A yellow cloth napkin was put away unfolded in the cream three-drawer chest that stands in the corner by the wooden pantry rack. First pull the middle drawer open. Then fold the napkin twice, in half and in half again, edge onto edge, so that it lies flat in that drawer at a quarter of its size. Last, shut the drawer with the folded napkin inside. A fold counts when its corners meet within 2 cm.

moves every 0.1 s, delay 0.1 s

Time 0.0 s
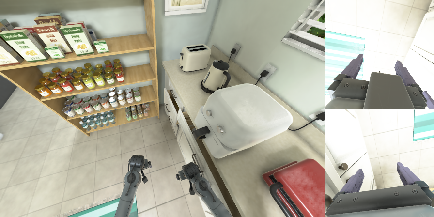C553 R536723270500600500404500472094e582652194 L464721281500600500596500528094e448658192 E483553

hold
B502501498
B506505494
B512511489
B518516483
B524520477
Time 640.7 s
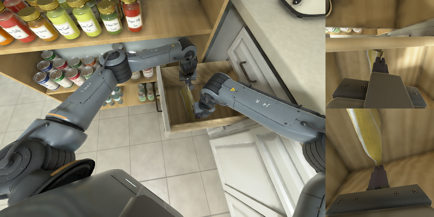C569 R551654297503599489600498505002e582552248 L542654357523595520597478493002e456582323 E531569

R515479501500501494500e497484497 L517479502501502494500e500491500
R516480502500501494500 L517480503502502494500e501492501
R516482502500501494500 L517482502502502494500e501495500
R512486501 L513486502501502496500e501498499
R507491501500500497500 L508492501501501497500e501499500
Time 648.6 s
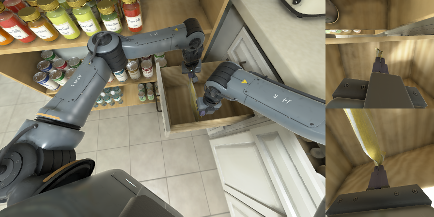C569 R551644297503599489600497503002e582545245 L542640356523595518597478492002e455568324 E531569

hold
hold
hold
hold
hold
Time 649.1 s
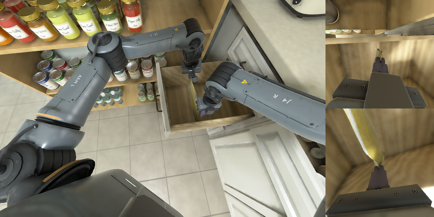C569 R551644297503599489600497503002e582545245 L542640356523595518597478492002e455569324 E531569

hold
hold
hold
hold
hold
R499504500 L499504500
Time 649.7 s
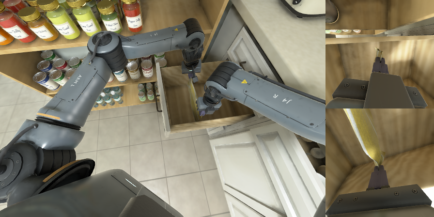C569 R551644297503599489600497503002e582545245 L542640356523595518597478492002e455569324 E531569

R494508499500501501500 L494508499500500502500
R475509496499501503500 L474509496499500509500
R462510494499500504500 L462509495498499513500e495494501
R488518499500500502500 L489517499500500504500e501501501
R523527504500500500500 L523527504501501492500e507515499
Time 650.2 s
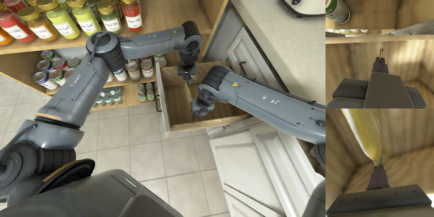C569 R541649296499599488600501503002e580551248 L532645355512598517599489493002e454569325 E531569

R534531503500500497500 L533532503501501490500
R523531502501500496500 L523530502502500493500
R504529501 L504529502
R493523500500500501500 L494524500500500500500
R495513500 L495513500
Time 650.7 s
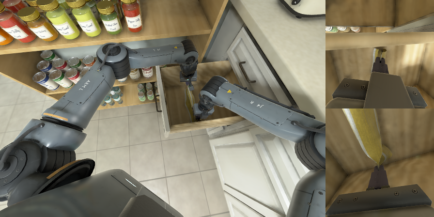C569 R550665297502599488600498503002e581560250 L541662356523596519597479492002e456579323 E531569

R500504500
L501500500
hold
hold
hold
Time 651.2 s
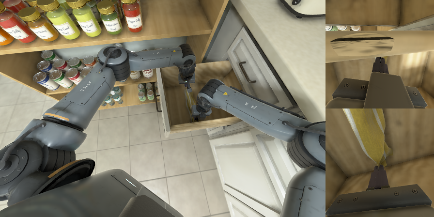C569 R550667297502599488600499503002e580561250 L540664356522596519597479492002e456580323 E531569

R503500501 L503500501
R506500501500500499500 L506500501
R510500502500499499500 L509501502501501499500e505507497
R513500503500498499500 L511501502501501498500
R513501502500498498500 L511502502501500497500
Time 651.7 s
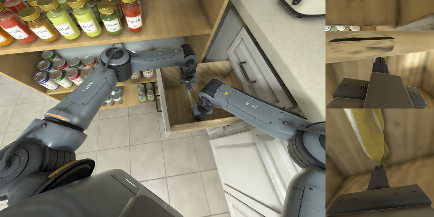C569 R553667298503599488600498504002e581560250 L543664356523595519597478491002e459582322 E531569

R512502502 L511502502
R508505502500499499500 L507506501500500498500e505507498
R505508501 L504510500e502510498
R501510500 L501513501
R500511500 L501513500
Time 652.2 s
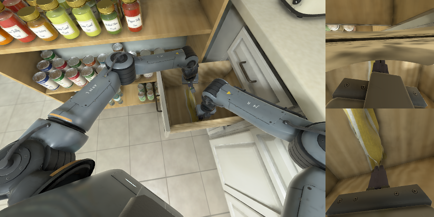C569 R558670299505599488600496506002e581562250 L547668357526594519596475491002e461585321 E531569

R500511500 L500513500
R500511500 L500512500
R500509500 L500511500
R501506500501500499500 L500508500
R501503500
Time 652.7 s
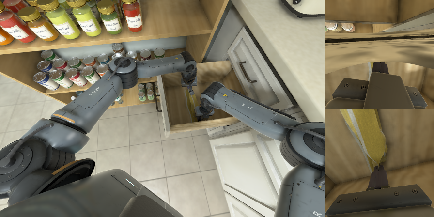C569 R558675299505599488600496506002e580565251 L547674357526594519596475491002e462588320 E531569

R500501500500500500500 L500501500
hold
hold
R500495500 L500495500
R500489500 L500490500
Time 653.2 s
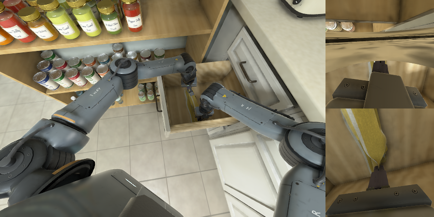C569 R558674299506599489600495506002e580565251 L547673357527594519596475491002e462588320 E531569

R500481500 L499485501
R500477500499500500500 L499482500
R501478501e500484498 L500482500
R503482501e500486498 L500485501
R507492502499501499500e498493500 L502491501500500499500
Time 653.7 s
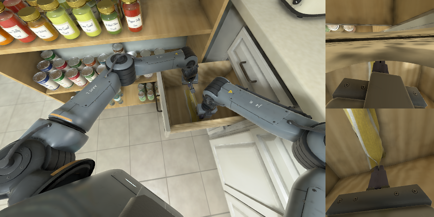C569 R558664299506599488600495507002e581557249 L547665357527594519596475491002e460584321 E531569

R511502503499502498500 L504498500501501498500
R513507503499501497500 L505502500501501498500
R514509504500501497500 L506503501501501498500
R515509504500501497500 L506503502501501498500
R516509504500501497500 L506502501501501498500
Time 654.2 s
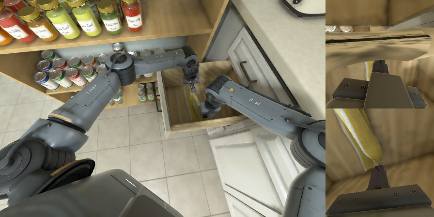C569 R566667301510599486599490504002e579559251 L550665358530593521595471489002e460585321 E531569

R514509504500501497500 L505502501
R513511503500501497500 L505503501500501498500
R513511504500501497500 L504504501
R512511504501501497500e500512501 L504504501501500498500
R513511504501501497500e501515500 L505504501e501500499
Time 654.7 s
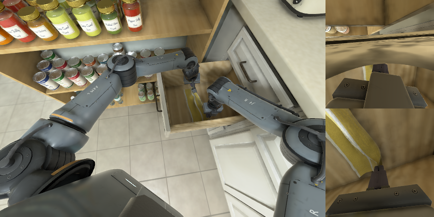C569 R573673303515598487599486502002e578564252 L553666358533592521594469488002e461586320 E531569

R513511503500501497500e499515502 L504504500500501499500
R512511504500501497500e495511504 L504503501500501498500
R512511504501501497500 L503504501
R509509502501501498500 L502503501501501499500
R507506501500501498500 L503502500
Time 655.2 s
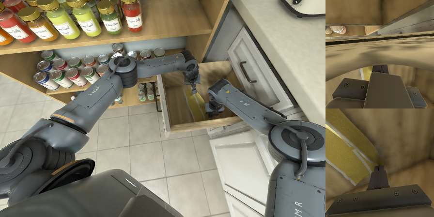C569 R580679305519597487598481501002e577570253 L555669358536591521593466486002e462587320 E531569

R504503501
R501501500
hold
hold
R501502500
R502505500500500500528
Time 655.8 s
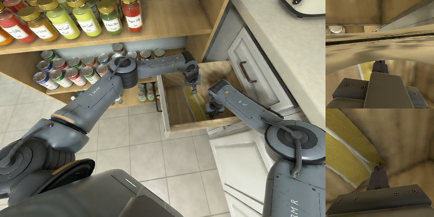C569 R580680305520597487598480500002e576571253 L555669358536591521593466486002e462587320 E531569

R502505499500500499500
R503504499
R503502500
R502500501500500499500
R503499501
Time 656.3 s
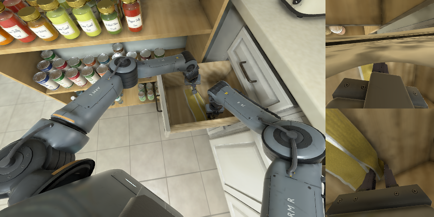C569 R581682305521597487598479500030e575573253 L555669358536591521593466486002e462587320 E531569

R502499500500500499500
R502498500
R502497501500500499500
R503491501501500499500
R502484501
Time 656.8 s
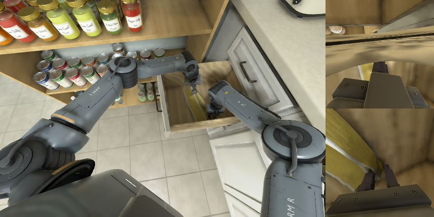C569 R583680305523597487597477500030e576571253 L555669358536591521593466486002e462587320 E531569

R502479501
R501477501
R496479501500499501500
R492483501500498503500
R490490499500498504500
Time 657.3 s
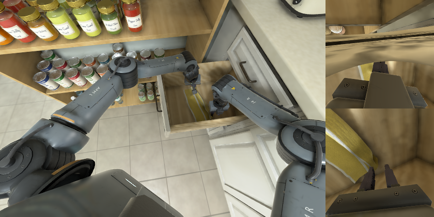C569 R582668306521597489598479502030e578563251 L555669358536591521593466486002e462587320 E531569

R490495499500498504500
R493498500
hold
hold
hold
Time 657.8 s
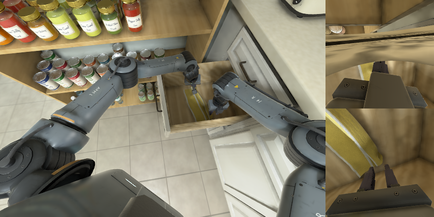C569 R579667306518598489598482504030e579562251 L555669358536591521593466486002e462587320 E531569

R499502499501498497510 L500499500501502500500
R497503500502496493500 L500499500502504499500
R495504501503494489500 L499499500503506499500
R493504501504492486500 L499499500503508499500
R493504501504491485500 L500498500503509499500
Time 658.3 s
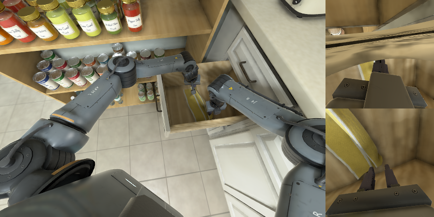C569 R577668306534594496594467511040e575561253 L555669358539590521591466477002e460587321 E531569

R494504501504490485500 L500498500504509500500
R494504501505491485500 L501498500504509500500
R493504502505491485500 L501498500504509499500
R494503501503493488500 L500499500503507499500
R496502501502495491500 L499499500502505500500
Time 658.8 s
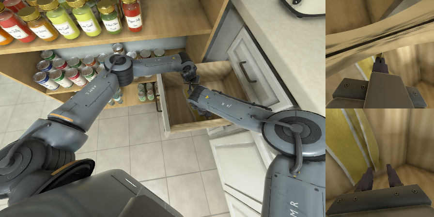C569 R573670307557581510578442522040e565563258 L555668358543588521586468460002e457586322 E531569

R499501501
hold
R501500500500500500500
hold
hold
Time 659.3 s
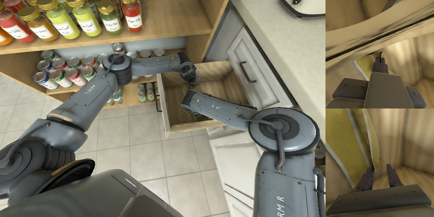C569 R573671307560579512575439523040e563564259 L555667358543588521585468458002e456586322 E531569

hold
hold
L500497500
L500492500
L500488500499499499500
L500485500499498499500
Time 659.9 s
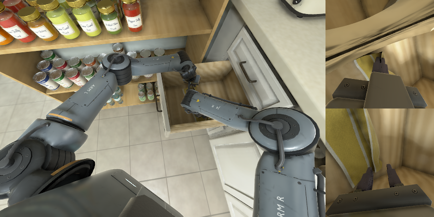C569 R573671307560579512576439523040e563564259 L555665358543588521585468458002e456585323 E531569

L500484500499498500500
L500485499498498500500e500489502
L500488499
L500491500
L500496500500499500500
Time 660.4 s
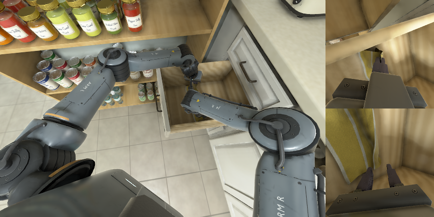C569 R573671307560579512576439523040e563564259 L555657358543588520586466462002e455581324 E531569

hold
hold
hold
hold
hold
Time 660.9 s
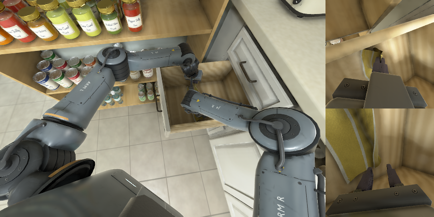C569 R573671307560579512576439523040e563564259 L555657358543588521586466463002e455581324 E531569

hold
hold
R499502503 L500499500501502499500
R499504507 L500499500501503499500
R499507510 L499500500502504500500
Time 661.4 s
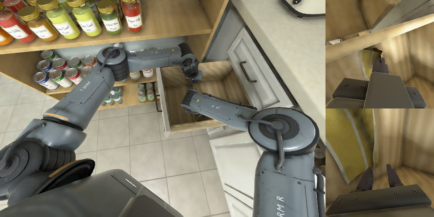C569 R573671308560579512575439523040e562565259 L555657358544587521585466461002e454581324 E531569

R501508511e499516502 L500500500502504500500
R504509509e503516499 L500500500501503500500
R508510505e504514499 Le499500500
R509510504
R508509504
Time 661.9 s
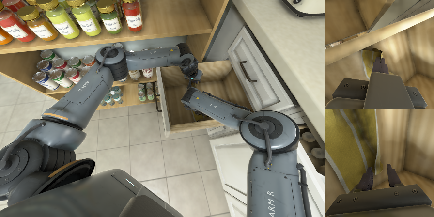C569 R576677313560579512576439523040e562573259 L555657358545587520584467456002e454581324 E531569

R506508503
R504506502e502507499
Re503507499
hold
R500500501
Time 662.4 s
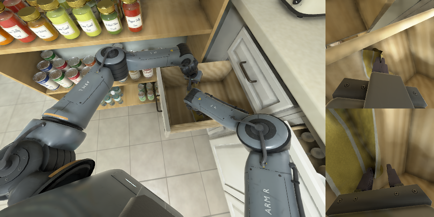C569 R577679314560579512575439523040e563575259 L555657358545587520584467456002e454581324 E531569

hold
R500500500
hold
hold
R503500500500500500490
R506501500500500500480
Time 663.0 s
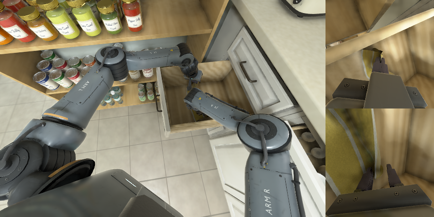C569 R578679314560579512576439523040e563575259 L555656358545587520584467456002e454581324 E531569

R506501500
R504501500500500499472
R501502500
R498503499500500500474
R497503499
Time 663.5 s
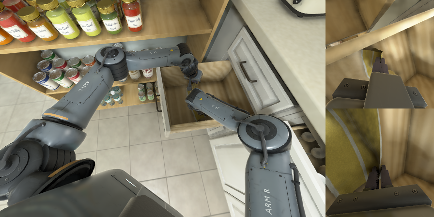C569 R579680313561579512575438523002e564576258 L555656358545587520584467456002e454581324 E531569

R497503499e504505497
R497503499e503508498
R497503499e502505498
R496503499
R496504498
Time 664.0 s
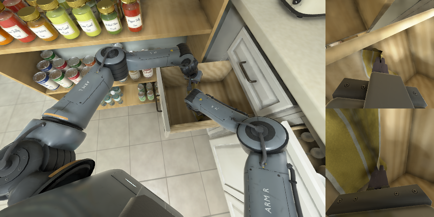C569 R578682313561578512575438523002e564579258 L555657358545587520584467456002e454581324 E531569

R496503499
hold
R497502499
hold
hold
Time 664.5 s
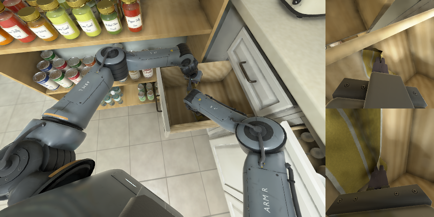C569 R577682313561578512575438523002e564579258 L555657358545587520584467456002e454581324 E531569

R498502499
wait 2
R497499498500500503500
R495496498499501505500
R494492497498502506500
R493489497497502507500
R493490498498502507500
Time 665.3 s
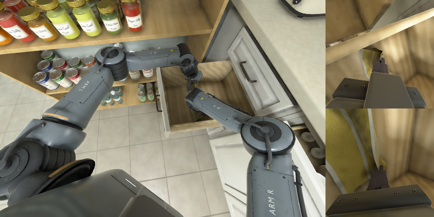C569 R575679312555583510580444523002e567576257 L555657358545587520584467456002e454581324 E531569

R495493498499501506500
R498496499499500503500
hold
hold
hold
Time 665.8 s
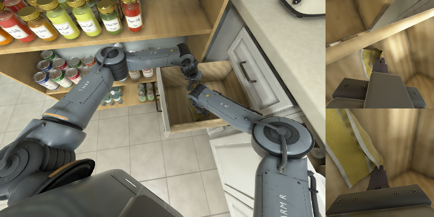C569 R573676311550586508583450523002e570574256 L555657358545587520584467456002e454581324 E531569

hold
hold
R499497498499501502500 L500499500500499500500
R497492497499502504500 L500498500500498500500
R496485495498504506500 L501496500499497500500
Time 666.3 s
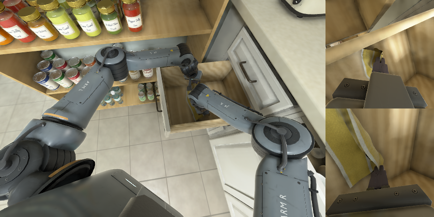C569 R573676311548587506585452523002e571572256 L555656358545587520584467457002e454581324 E531569

R494480493497505508500 L501494501498496500500
R493476492497505510500e512480494 L500493501498496500500e503498500
R493476491497505510500e510475494 L500493500498496500500e502496500
R493475491496505510500e506474495 L500493500498495500500
R492475492496505509500e505475494 L500492500498495501500
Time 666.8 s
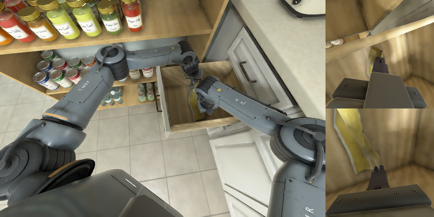C569 R569662306532595497594469516002e577561252 L555653358543588521587465466002e455579324 E531569

R492475493497504507500e503475494 L499490500498495501500
R492475494498503506500e501473494 L499488500498495500500
R492474495498503505500e498474495 L499487501498495500500
R493474495498503504500e497476495 L498486501498495500500
R493474495498503503500e497479495 L498485500498495501500
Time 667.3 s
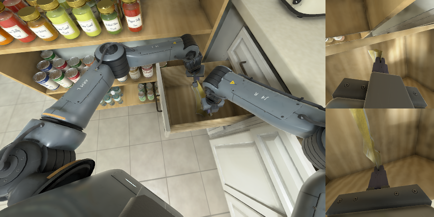C569 R565648303521597492597480511002e577546249 L554646358540589522590465476002e456576324 E531569

R493474496498503503500e497480495 L499485500498495501500
R493475496498502503500e495479495 L499486500498495500500
R493477496498502503500e496481494 L499487500498495500500
R494483497499502503500 L499491500
R497489498499501502500 L500494500499498500500
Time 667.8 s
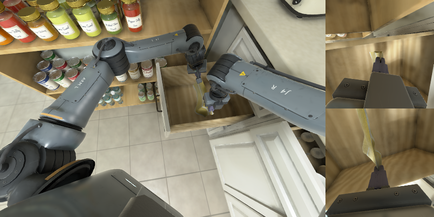C569 R561636301516598488599485508002e575537246 L554639358538590522592465485002e457572324 E531569

L500497500
hold
hold
R500500500
hold
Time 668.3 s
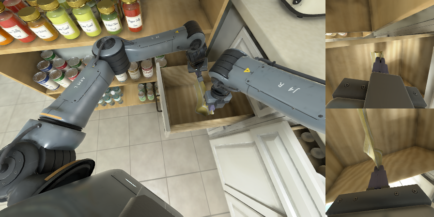C569 R561634300515598487599486507002e575536246 L554638358538590522593465486002e457572324 E531569

hold
hold
hold
hold
hold
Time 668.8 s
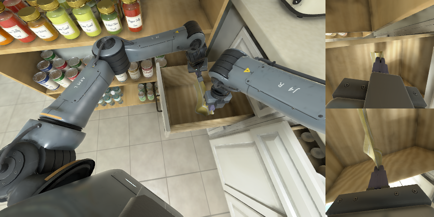C569 R561634300515598487599486507002e575536246 L554638358538590522593465486002e457572324 E531569

hold
hold
hold
R500500498498501501500
R500500497494501502500e491499504 L500500500499501499500
R501500496490501504500e483498508 L500499500499502498500
